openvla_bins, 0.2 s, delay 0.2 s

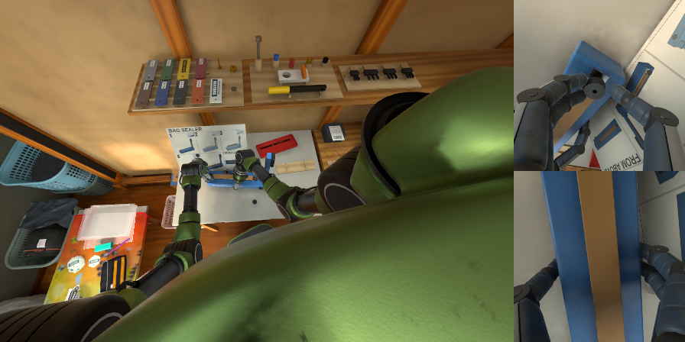R -129 49 1022, -30 22 93, 7 -97 25, 81, tips 0 -50 145, 12 48 147, -12 48 147. L -274 18 980, 16 34 93, -40 -83 37, 27, tips 0 21 145, 12 -23 146, -12 -23 147. Base. Head -27 66. Camera 997, 0 -40 -91

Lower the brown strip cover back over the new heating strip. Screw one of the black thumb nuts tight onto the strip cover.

128 128 128 128 128 128 134 128 128 128 128 128 128 128 128 128 142 123 129 128 128 128 47 128 128 128 128 128 128 128 128 128 128 128 128 128 128
